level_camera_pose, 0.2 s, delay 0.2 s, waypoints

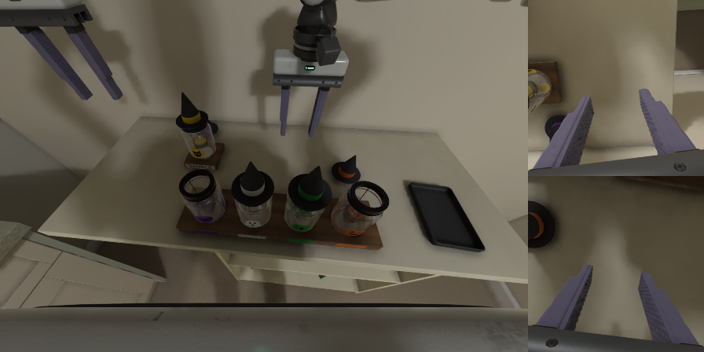R 84 279 365, 1 100 0, -100 1 9, 59. L -365 194 386, 0 100 0, -100 0 0, 59. Base. Head 0 52. Camera 1308, 0 79 61, 100 0 0
R521570341501600500400501509059 L409549347500600500400500500059 B500500500 E500500

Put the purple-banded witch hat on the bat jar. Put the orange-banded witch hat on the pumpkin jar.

L409548347500600500400500499059 B500500468 E499499
